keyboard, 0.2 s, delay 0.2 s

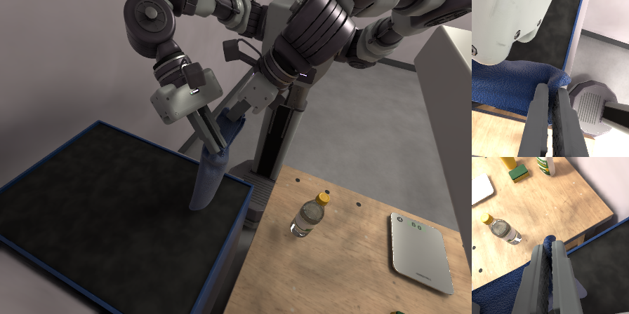R -3 295 261, 53 71 -47, -67 0 -74, 7. L 15 295 365, -46 87 19, 37 0 93, 7. Camera 613, 7 76 65, 100 -9 0

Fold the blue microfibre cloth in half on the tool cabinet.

R> x3 L> x3
